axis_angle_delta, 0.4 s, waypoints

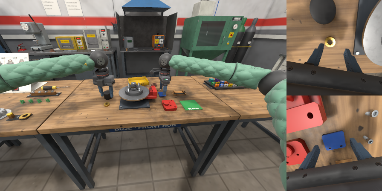R 798 -216 43, 0 0 -100, 100 0 0, 78. L 719 156 76, 0 0 -100, -29 -96 0, 52. Base. Head -6 31. Camera 152 -9 410, 85 -9 -53, -10 -99 0

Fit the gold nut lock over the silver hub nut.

right position: 0.0 0.0 0.0
left position: -0.3 1.4 -4.7; rotation: 0.35 0.33 -0.88 1.7
base: 0.0 0.0 0.0
